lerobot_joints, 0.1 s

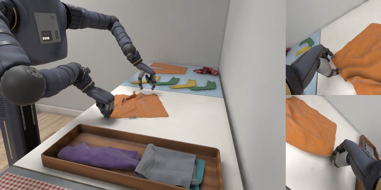R joints 60 28 -106 128 9 -85 97, 370 -9 15, 6 7 -100, 97 24 7, 0, tips 16 42 123, 17 52 124, 7 45 63, -10 43 56, -22 42 51. L joints 72 78 -103 125 27 -50 87, 457 318 49, 4 -12 -99, -98 -20 -2, 29, tips 15 -16 125, 16 -75 126, 6 -43 74, -10 -40 66, -21 -39 60. Torso joints 657. Base. Camera 725 -741 401, -25 91 -34, 96 28 4
{"right_j1.pos": 60.0, "right_j2.pos": 27.8, "right_j3.pos": -105.5, "right_j4.pos": 127.7, "right_j5.pos": 9.4, "right_j6.pos": -84.9, "right_j7.pos": 96.7, "right_grip.pos": 0, "right_thumb_x.pos": 16.1, "right_thumb_y.pos": 41.8, "right_thumb_z.pos": 122.7, "right_index_x.pos": 16.8, "right_index_y.pos": 51.9, "right_index_z.pos": 123.8, "right_middle_x.pos": 6.6, "right_middle_y.pos": 45.0, "right_middle_z.pos": 62.6, "right_ring_x.pos": -10.0, "right_ring_y.pos": 43.0, "right_ring_z.pos": 55.9, "right_little_x.pos": -22.0, "right_little_y.pos": 41.9, "right_little_z.pos": 50.9, "left_j1.pos": 71.9, "left_j2.pos": 78.1, "left_j3.pos": -103.2, "left_j4.pos": 124.5, "left_j5.pos": 27.1, "left_j6.pos": -50.0, "left_j7.pos": 87.2, "left_grip.pos": 30, "left_thumb_x.pos": 15.1, "left_thumb_y.pos": -15.9, "left_thumb_z.pos": 124.5, "left_index_x.pos": 15.6, "left_index_y.pos": -75.3, "left_index_z.pos": 125.5, "left_middle_x.pos": 6.4, "left_middle_y.pos": -43.5, "left_middle_z.pos": 73.9, "left_ring_x.pos": -9.7, "left_ring_y.pos": -40.3, "left_ring_z.pos": 66.1, "left_little_x.pos": -21.3, "left_little_y.pos": -39.2, "left_little_z.pos": 59.7, "t1.pos": 656.8, "forward.pos": 0.0, "left.pos": 0.0, "turn_left.pos": 0.0}

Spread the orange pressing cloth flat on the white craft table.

{"right_j1.pos": 60.0, "right_j2.pos": 27.9, "right_j3.pos": -105.5, "right_j4.pos": 127.6, "right_j5.pos": 9.4, "right_j6.pos": -84.8, "right_j7.pos": 96.7, "right_grip.pos": 0, "right_thumb_x.pos": 17.0, "right_thumb_y.pos": 53.0, "right_thumb_z.pos": 118.5, "right_index_x.pos": 18.7, "right_index_y.pos": 40.9, "right_index_z.pos": 118.8, "right_middle_x.pos": 6.6, "right_middle_y.pos": 45.0, "right_middle_z.pos": 62.6, "right_ring_x.pos": -10.1, "right_ring_y.pos": 43.2, "right_ring_z.pos": 55.7, "right_little_x.pos": -21.6, "right_little_y.pos": 42.0, "right_little_z.pos": 51.0, "left_j1.pos": 72.1, "left_j2.pos": 75.6, "left_j3.pos": -102.7, "left_j4.pos": 121.7, "left_j5.pos": 28.0, "left_j6.pos": -51.6, "left_j7.pos": 86.7, "left_grip.pos": 23, "left_thumb_x.pos": 15.1, "left_thumb_y.pos": -19.9, "left_thumb_z.pos": 124.5, "left_index_x.pos": 15.6, "left_index_y.pos": -70.3, "left_index_z.pos": 125.5, "left_middle_x.pos": 6.5, "left_middle_y.pos": -43.5, "left_middle_z.pos": 74.0, "left_ring_x.pos": -9.8, "left_ring_y.pos": -40.4, "left_ring_z.pos": 66.6, "left_little_x.pos": -20.6, "left_little_y.pos": -39.3, "left_little_z.pos": 59.5, "t1.pos": 656.8, "forward.pos": 0.0, "left.pos": 0.0, "turn_left.pos": 0.0}
